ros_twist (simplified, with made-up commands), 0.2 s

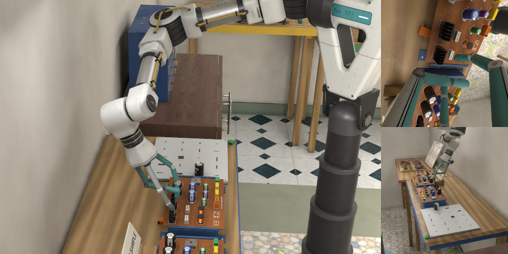R 490 -224 95, -32 32 -89, -43 78 44, 55, tips 0 43 169, 25 13 201, -26 15 201. Base. Camera 1398 826 1033, -61 -65 -45, -74 67 2

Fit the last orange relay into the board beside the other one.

twist: {linear: {x: 0.028, y: 0.026, z: 0.049}, angular: {x: -0.77, y: -0.34, z: -0.82}}
gripper: {position: 0.057}
thumb: {thumb_x: 0.000, thumb_y: 0.000, thumb_z: 0.000}
index: {index_x: 0.005, index_y: 0.005, index_z: -0.006}
middle: {middle_x: -0.004, middle_y: 0.004, middle_z: -0.005}
cmd_vel: {linear: {x: 0.000, y: 0.000}, angular: {z: 0.00}}
